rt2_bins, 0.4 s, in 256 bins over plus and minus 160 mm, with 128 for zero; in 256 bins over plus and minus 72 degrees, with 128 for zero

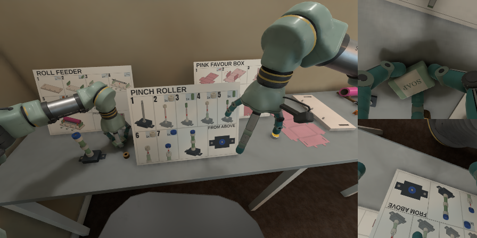R 398 -181 221, 0 0 -100, 0 100 0, 142, tips 0 -82 147, 71 41 147, -71 41 147. L 502 291 17, 0 0 -100, 83 -56 0, 36, tips 0 24 146, 24 -13 146, -23 -13 147. Base. Head 3 42. Camera 109 5 515, 74 4 -67, 5 -100 0

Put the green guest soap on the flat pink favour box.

0 128 128 128 128 128 128 0 128 128 128 128 128 128 128 128 128 128 128 142 128 128 128 217 128 128 128 127 127 128 128 128 128 128 128 128 128 128
